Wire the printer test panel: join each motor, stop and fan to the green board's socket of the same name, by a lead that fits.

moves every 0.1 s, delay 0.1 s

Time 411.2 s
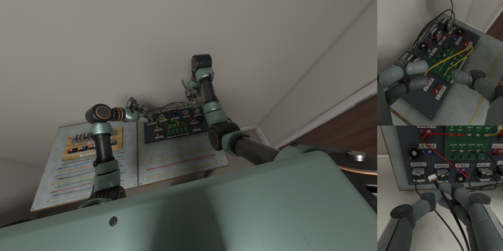C559 R506639380486598511404490472000t500495647i512506648m488504646e534607301 L448636348554567551569499427029t500524629i512477630m488477630e432626246

hold
B500501505
B498504519
L500499499 B495507537
B494510550
B494510553
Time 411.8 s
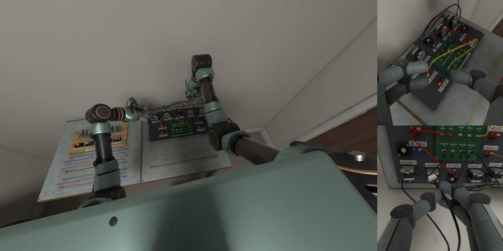C559 R505639380486598511405490472000t500495647i512506648m488504646e535607299 L448636348554567550569499427029t500524629i512477630m488477630e432626247

B495509544
B497505525
hold
hold
hold
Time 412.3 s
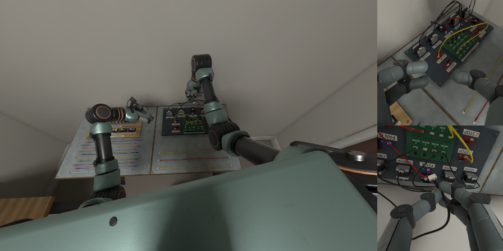C559 R506639381487598511404491472000t500495647i512506648m488504646e535607302 L449636349555567551569499427029t500524629i512477630m488477630e433626247

hold
hold
hold
hold
hold
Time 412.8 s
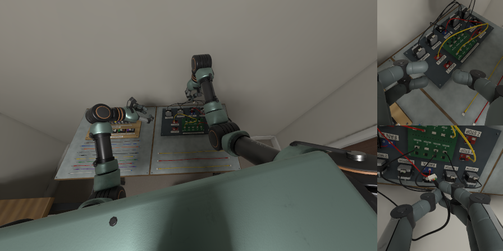C559 R506639380487598511404490472000t500495647i512506648m488504646e535607301 L448636349555567551569499427029t500524629i512477630m488477630e433626246

hold
hold
hold
hold
R507505496503505503500
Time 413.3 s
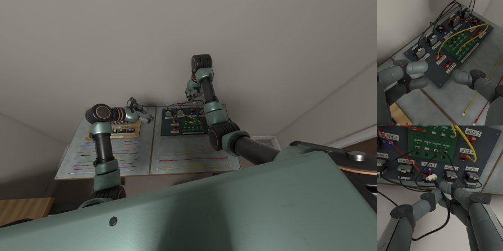C559 R506639380486598511405490472000t500495647i512506648m488504646e534607301 L448636348554567551569499427029t500524629i512477630m488477630e432626246

R514512495505509507500
R519514492506511509500
R518510491507511509500
R518509489507511509500
R516507488507511509500
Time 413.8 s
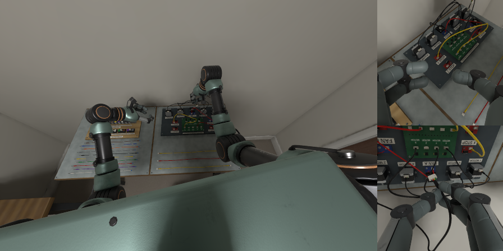C559 R512645378477594524403480487000t500495647i512506648m488504646e542616292 L448636348554567551568499427029t500524629i512477630m488477630e432626246

R514506486507510509500
R512508484506509510500
R509514487505507509500
R506524491505506508500
R502537496504505506500
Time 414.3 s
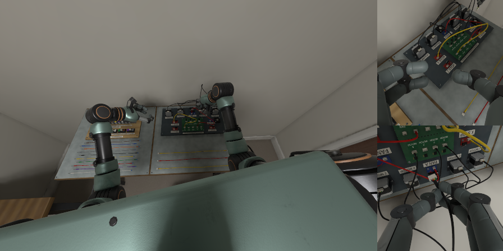C559 R518650372467587538406465499000t500495647i512506648m488504646e554625278 L448636349555567551569499427029t500524629i512477630m488477630e432626246

R500547498503504505500
R500552498503504504500
R501547497503504503500
R499536499502503502500
R496524502501502501500t500507497i500492497m500497499
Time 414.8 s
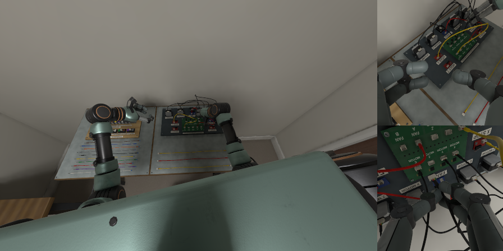C559 R519674371464582545409458504000t500495647i512506648m488504646e557628268 L448636349554567551569499427029t500524629i512477630m488477630e432626246

R493513507t500508497
R491507508t500507497
R491505507
R493504505t500506497
R496505503
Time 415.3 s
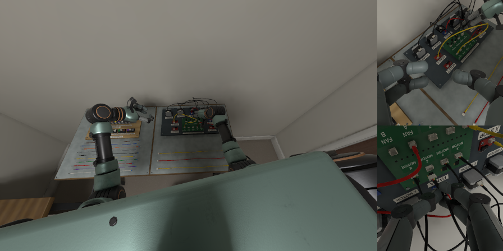C559 R515680375464582545410457505000t500496647i512506648m488504646e554627270 L448636349554567551569499427029t500524629i512477630m488477630e432626246

R498504502
R499505501
R499505500
R499502500
Ri500493497
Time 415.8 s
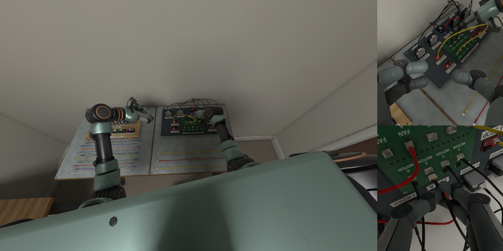C559 R514683376464582545410457505000t500496647i512506648m488504646e552627272 L448636349554567551569499427029t500524629i512477630m488477630e432626246

R500499499m500498499
hold
R500500499501500500500
R500503498504501498500
R499506496506501497500
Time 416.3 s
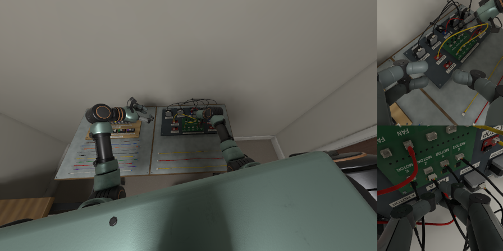C559 R514683376464581546410458504000t500496647i512506648m488504646e552627272 L448636349554567551569499427029t500524629i512477630m488477630e432626246

R499506496505501498500
R500505498
R500504499
R501503500
R501503499
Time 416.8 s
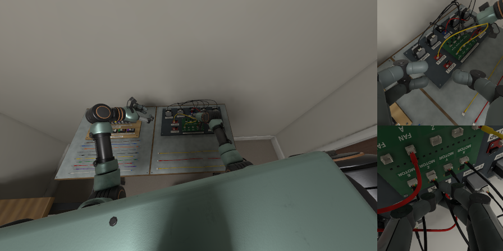C559 R513686376467579551409460503000t500496646i512506648m488504646e551627269 L448636349554567551569499427029t500524629i512477630m488477630e432626247

R501502499500500500500i500492497m500497499
Rt500507497
Rm500496499
R501501498t500508496i500491496m500496498
R500499498
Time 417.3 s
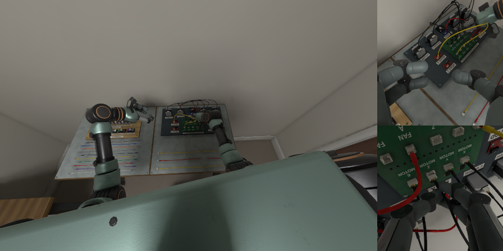C559 R513686376467579552409460503000t500496646i512506648m488504647e551627269 L448636349554567551569499427029t500524629i512477630m488477630e432626247

R500496499
R500496499
hold
R500500498
R500501499
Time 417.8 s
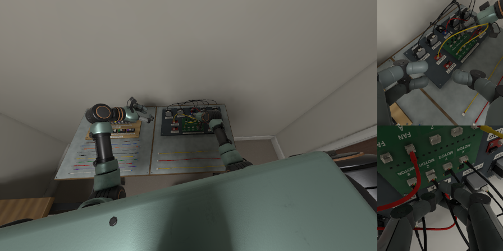C559 R513686376467579551409460503000t500496646i512506648m488504646e551627269 L448636349554567551569499427029t500524629i512477630m488477630e432626246

R500503499
R501503499
hold
hold
hold
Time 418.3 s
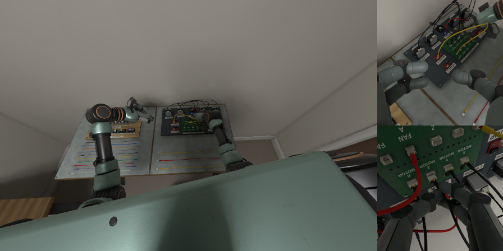C559 R513686376467579552409460503000t500497646i512506648m488504646e551627269 L448636349554567551569499427029t500524629i512477630m488477630e432626247

R501498499
R500496499
R500496499
hold
R500500499
R500502499
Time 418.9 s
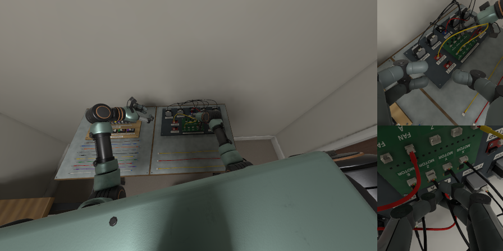C559 R513686375467579551409460503000t500496646i512506648m488504646e551627268 L448636349554567551569499427029t500524629i512477630m488477630e432626246

R500502499
R500502499
hold
hold
R501500499i500491497
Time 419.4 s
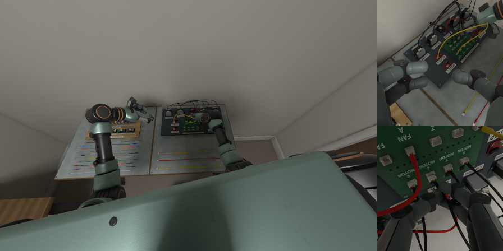C559 R513687376467579552409460503000t500497646i512506648m488504646e551627269 L448636349554567551569499427029t500524629i512477630m488477630e432626247

R500498499
R500495499
R500493499
R501494499
hold
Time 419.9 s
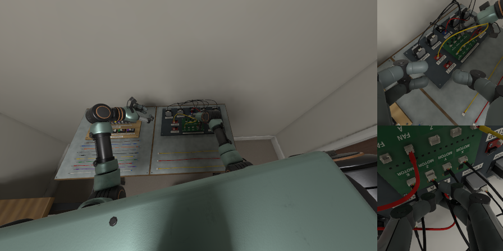C559 R513685375467579551409460503000t500496646i512506648m488504646e551627268 L448636349554567551569499427029t500524629i512477630m488477630e432626246

hold
hold
R501499501499498504500
R501501502498497506500
R502503501498498505500
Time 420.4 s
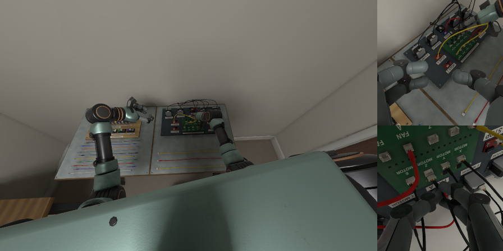C559 R513685376463579550410457502000t500496646i512506648m488504646e552627269 L448636349554567551569499427029t500524629i512477630m488477630e432626246

R501504499499499502500
R501503499
R500502499
hold
hold
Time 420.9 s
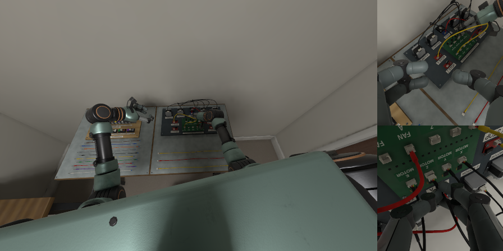C559 R513686376461578548411454501000t500496646i512506648m488504646e554627271 L448636349554567551569499427029t500524629i512477630m488477630e432626247

R501501499
hold
hold
R500498498
R500496499
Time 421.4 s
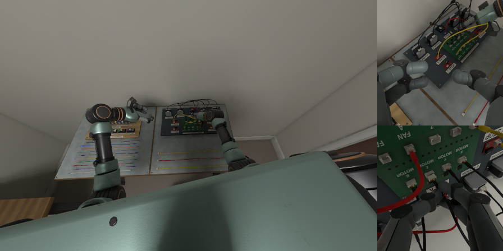C559 R514686376461578548411454501000t500496646i512506648m488504646e554627271 L448636349554567551569499427029t500524629i512477630m488477630e432626247

R500496499
hold
R500500498
R500501498
R500502498
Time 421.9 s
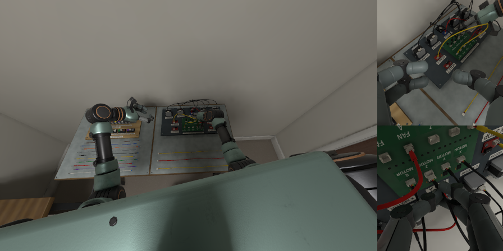C559 R513686376461578548411454502000t500496646i512506648m488504646e554627271 L448636349554567551569499427029t500524629i512477630m488477630e432626246

R501503499
hold
hold
hold
hold
